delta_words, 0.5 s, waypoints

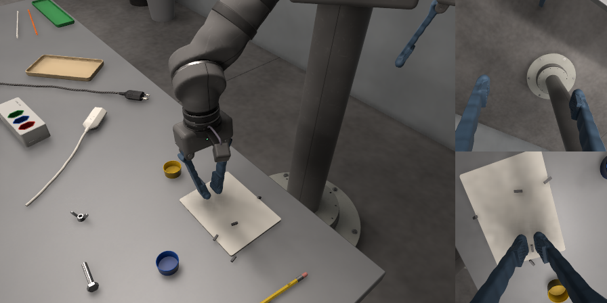R -35 558 490, 5 99 -9, -85 0 -53, 10. L 389 349 593, 0 100 0, -85 0 53, 124. Camera 596, 0 68 73, 100 0 0

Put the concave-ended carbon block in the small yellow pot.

R left 3 down 21 away 8 tipaway 0 L right 0
